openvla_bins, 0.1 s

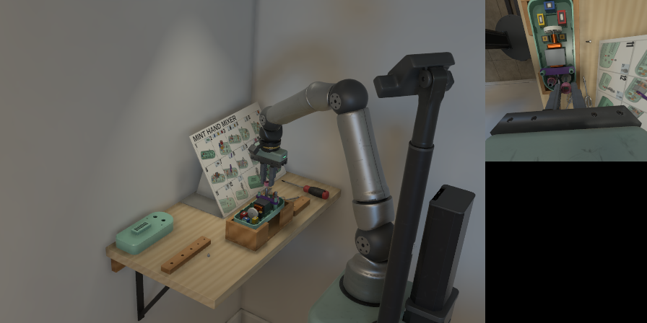R 81 65 1972, -4 90 44, -83 -28 48, 20. Base. Camera 1080, 4 -89 -44

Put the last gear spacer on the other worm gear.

128 131 129 128 128 128 0 128 128 128
